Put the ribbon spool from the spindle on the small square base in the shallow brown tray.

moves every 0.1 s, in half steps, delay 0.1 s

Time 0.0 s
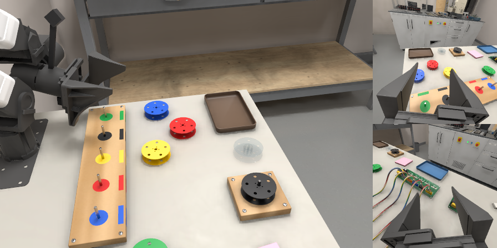C537 R501572213572535560568482429075 L470574380595525483482499402075

hold
L504496496508504501500
L511486493522510505500
L522478480539522507500
L536474466559536511500
L550478454573548517500
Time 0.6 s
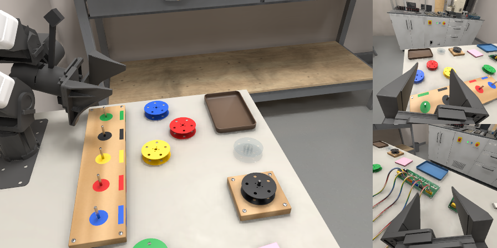C537 R501572213572535560568482429075 L471573379594527480478505403075

L559492445582558520500
L564504439590564521500
L566512439597566517500
L567516441601568514500
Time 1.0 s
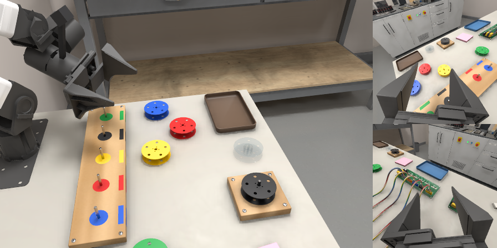C537 R501572213572535560568482429075 L479569370585540464451532419075

L569516442604570506500
L569516442605574500500
L569520442605576496500
L567522443604580492500
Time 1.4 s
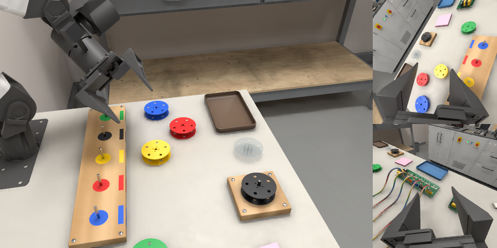C537 R501572213572535560568482429075 L488569360571555457430556456075

L567520445602582488500
L569520448600586486500
L566522449597588483500
L566526451595588483500
